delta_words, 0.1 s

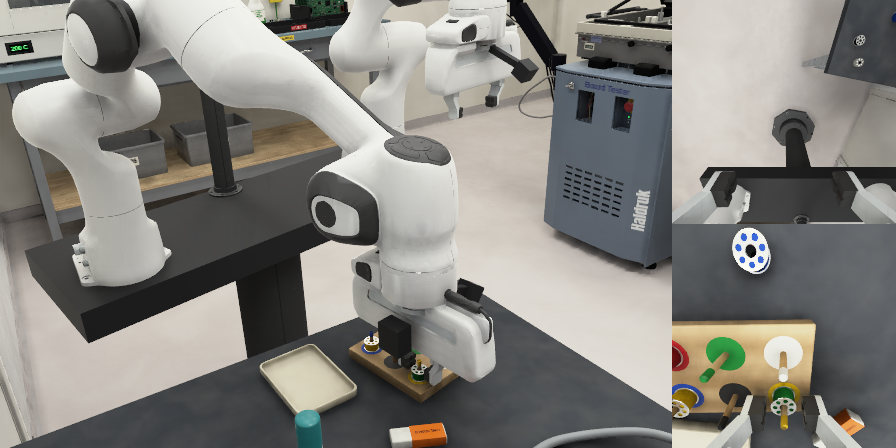R 73 483 619, 0 100 0, 64 0 -77, 29. L 213 261 1006, 0 100 0, -77 0 -64, 80. Camera 516, -3 42 91, 100 6 0

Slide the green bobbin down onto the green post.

R right 0 close 20 L right 0
